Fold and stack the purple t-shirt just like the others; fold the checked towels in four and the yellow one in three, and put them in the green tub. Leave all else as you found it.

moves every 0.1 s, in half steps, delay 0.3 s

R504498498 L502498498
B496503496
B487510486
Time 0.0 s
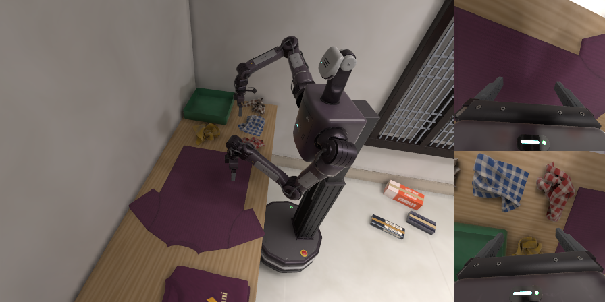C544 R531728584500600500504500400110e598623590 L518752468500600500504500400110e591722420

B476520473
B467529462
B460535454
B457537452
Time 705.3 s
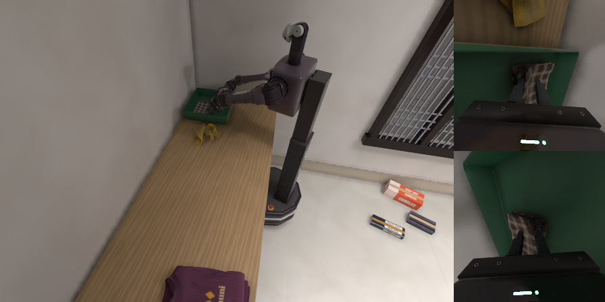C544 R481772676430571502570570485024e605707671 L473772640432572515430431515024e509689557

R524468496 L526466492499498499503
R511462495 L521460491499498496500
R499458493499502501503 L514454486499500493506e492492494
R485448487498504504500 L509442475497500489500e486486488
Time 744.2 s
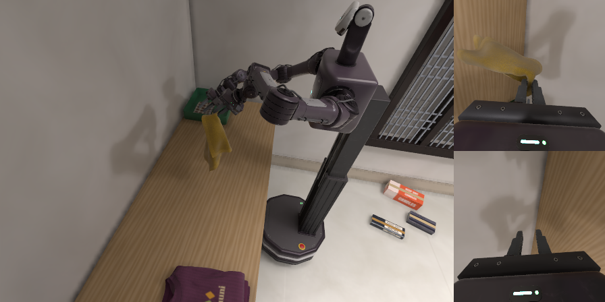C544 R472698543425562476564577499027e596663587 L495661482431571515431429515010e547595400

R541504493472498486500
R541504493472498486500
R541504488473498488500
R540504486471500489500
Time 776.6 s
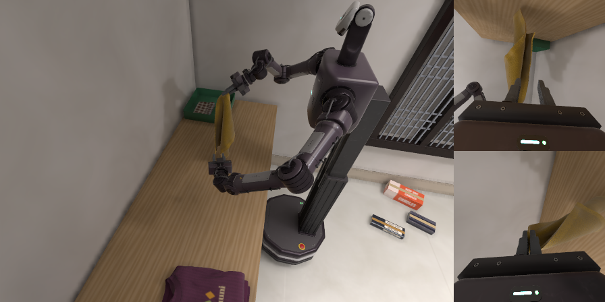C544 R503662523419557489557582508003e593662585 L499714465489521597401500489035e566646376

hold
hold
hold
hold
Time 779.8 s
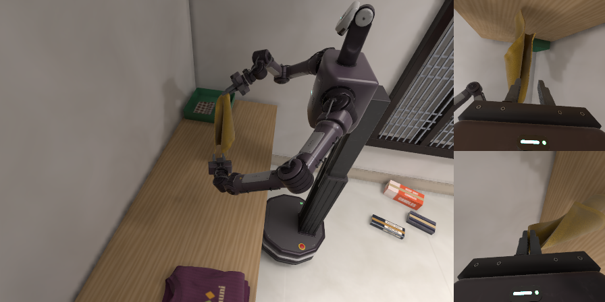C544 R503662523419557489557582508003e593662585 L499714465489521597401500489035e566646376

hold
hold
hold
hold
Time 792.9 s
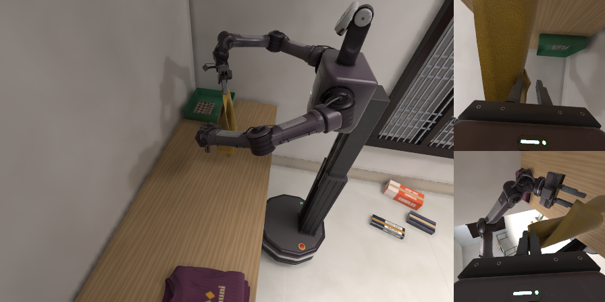C544 R506654512511558419492582557003e575614584 L495705513527534590404500529028e541641413

hold
hold
hold
hold
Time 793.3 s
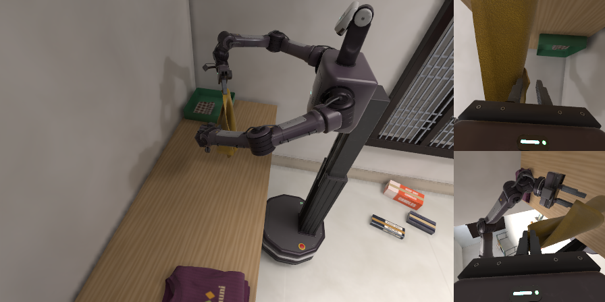C544 R506654512511558419492582557003e575614584 L495705513527534590404500529028e541641413

hold
hold
hold
hold
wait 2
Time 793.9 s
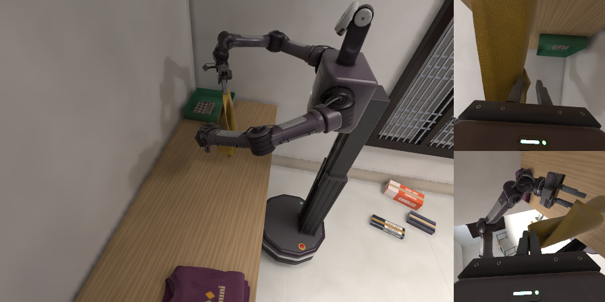C544 R506654512511558419492582557003e575614584 L495705513527534590404500529028e541641413

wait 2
L504498500500500500492
L505498502500500500482
hold
L503500503
hold
L504498500501500502478
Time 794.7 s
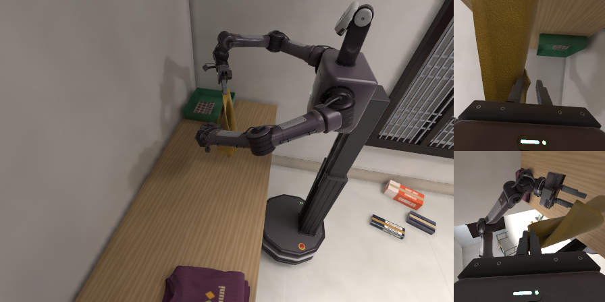C544 R506654512511558419492582557003e575614584 L496705514527534590404500529028e541641413

hold
hold
hold
hold
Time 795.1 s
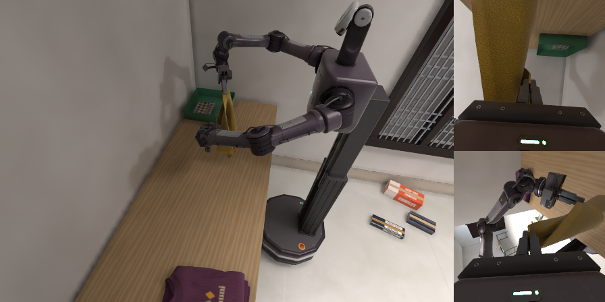C544 R506654512511558419492582557003e575614584 L496705514527534590404500529003e541641413

hold
hold
hold
hold
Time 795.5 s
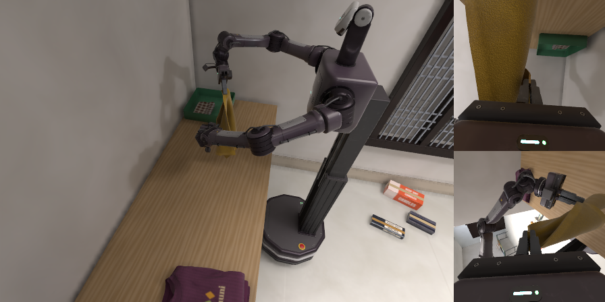C544 R506654512511558419492582557003e575614584 L496705514527534590404500529003e541641413

hold
hold
hold
hold
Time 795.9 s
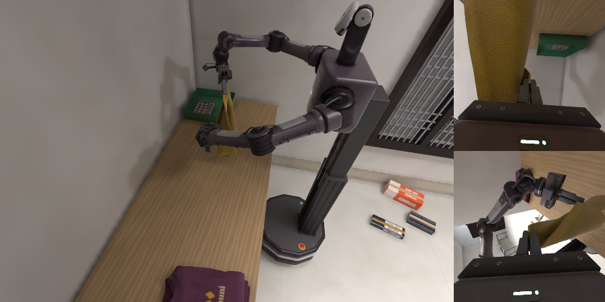C544 R506654512511558419492582557003e575614584 L496705514527534590404500529003e541641413

hold
hold
hold
hold
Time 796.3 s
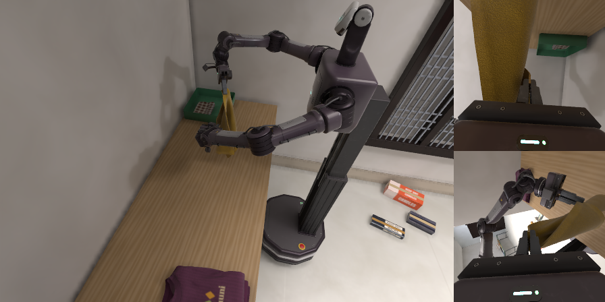C544 R506654512511558419492582557003e575614584 L496705514527534590404500529003e541641413

hold
hold
hold
hold
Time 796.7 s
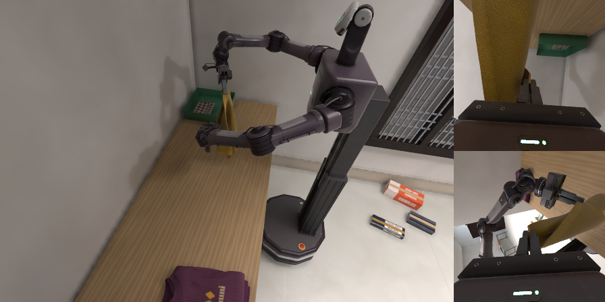C544 R506654512511558419492582557003e575614584 L496705514527534590404500529003e541641413

hold
hold
hold
hold
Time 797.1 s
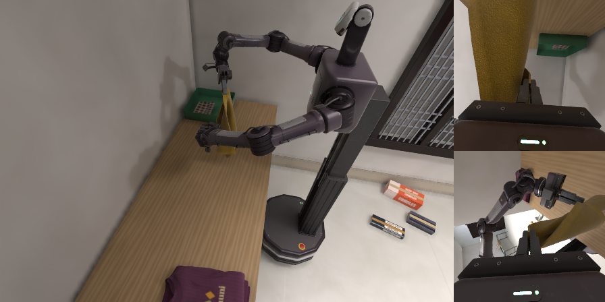C544 R506654512511558419492582557003e575614584 L496705514527534590404500529003e541641413

hold
hold
hold
hold
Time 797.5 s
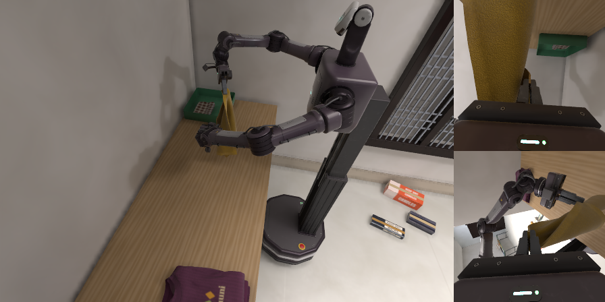C544 R506654512511558419492582557003e575614584 L496705514527534590404500529003e541641413

hold
hold
hold
hold
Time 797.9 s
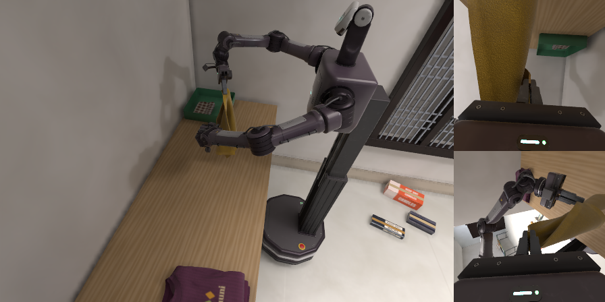C544 R506654512511558419492582557003e575614584 L496705514527534590404500529003e541641413

hold
hold
hold
L504498498500500500510
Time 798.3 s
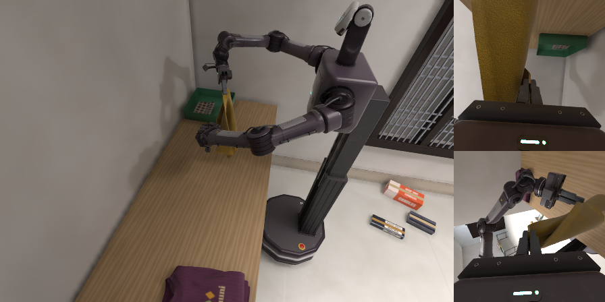C544 R506654512511558419492582557003e575614584 L496705514527534590404500529003e541641413

L503496497500500500519
L501496493
L500494489500502500521
L499492483
L496488477500500500503
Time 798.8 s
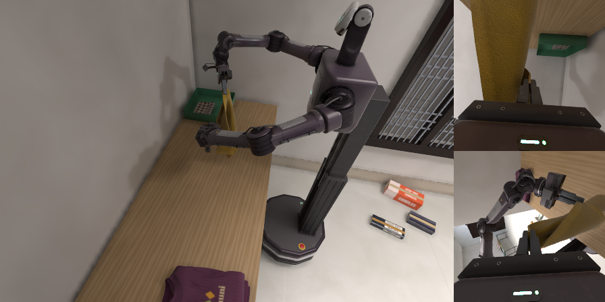C544 R506654512511558419492582557003e575614584 L496705514527534590404500529004e541641412

L495486469
L493484459
L489482452
L489480450
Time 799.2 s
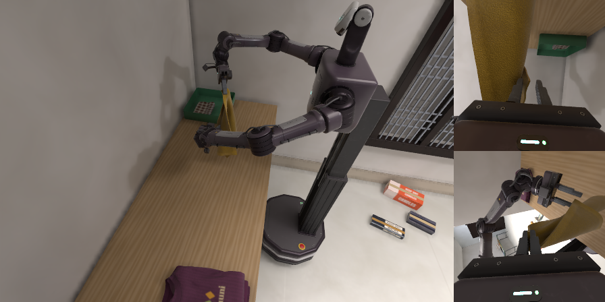C544 R506654512511558419492582557003e575614584 L494703510527534590404500529027e542639410

R504498498501502497500e496490495 L493486466500498500500
R502500499503506497500e498490501 L499494478e500492496
R500500500505514496500 L503496477500496500500
R500500500507520492500 L500496467501492502500
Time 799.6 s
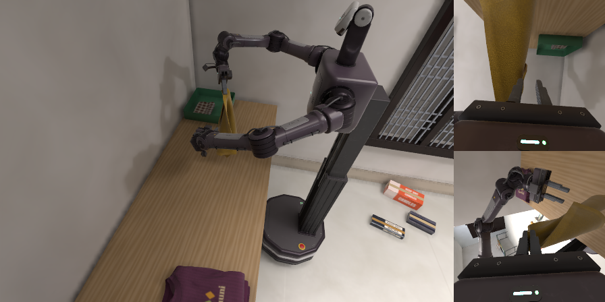C544 R506654512511558419492582557003e575613584 L491699499527534590404500529027e543637404

R500502500510524489500 L502500460500488500500
R497500499512526488500 L499498454500488500500
R497502497512528488500 L501498453500488500500
R495502498511528486500 L500498456500486500503
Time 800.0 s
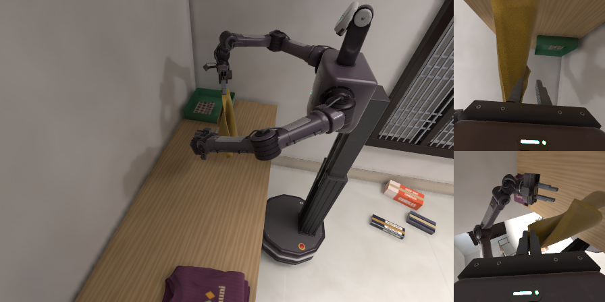C544 R505655512505561421504579561003e577615587 L491699493522534591403500524027e545635398

R494500501513528485500 L502498462500486500500
R494500501514528487500 L504500465500488500500
R496502502512528488500 L505500472500488500500
R496502502512528488500 L507498477501488502500
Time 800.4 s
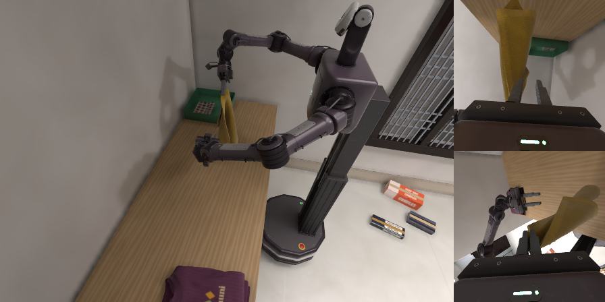C544 R503655512495568427525572565003e578616588 L490699483513534593401500514027e550634388

R496500502509530487500 L510498482501488502500
R496500500508530488500 L511500486500486500500
R496502502506530489500 L512502488500486500500
R496500502504530489500e497490493 L512502488500486500500
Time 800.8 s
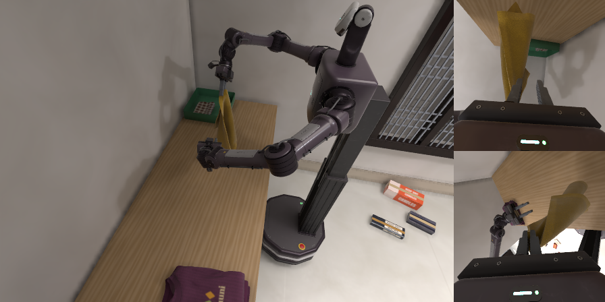C544 R501656512487575436546562564003e578616588 L491699477504534594400499504030e556634382

R496500502503532488500 L515504489502486499500
R496500502503532488500e493484490 L515506489502486499500
R496500500504530489500 L516506491501486502500
R496500500506532489500 L516508491501486502500
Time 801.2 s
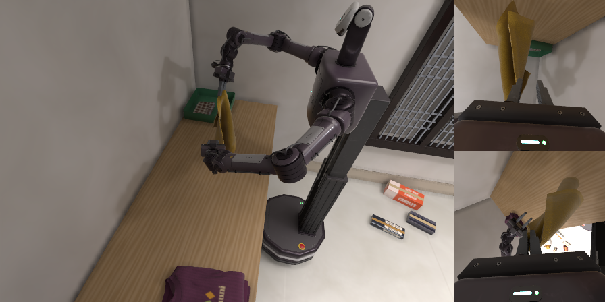C544 R500656512480580443565554553003e578615588 L493700474494534594400500493030e561635376

R496504502505532487500 L518510492500486500500
R495500502504530489500e490482483 L518508492500486500500
R497500503504530489500e493472484 L519508494500486500500
R499500503504532489500 L519506494500486500500
